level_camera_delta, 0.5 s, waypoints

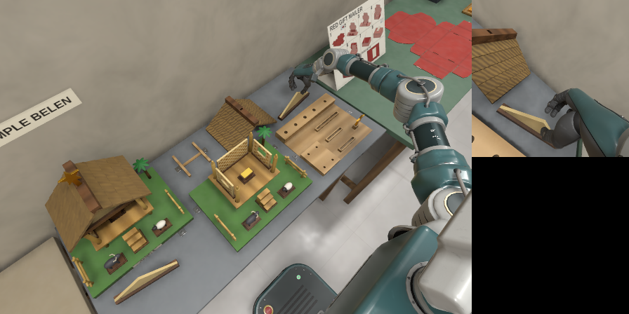R 247 791 803, 0 100 0, -74 1 68, 27, tips 15 26 124, 24 68 125, 6 68 125, -10 40 66, -21 39 59. Base. Camera 897, -2 86 51, 100 2 0

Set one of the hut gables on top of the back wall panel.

R500531501501500500484t500508500i500490500m500490500r500500499l501499499 B500500500
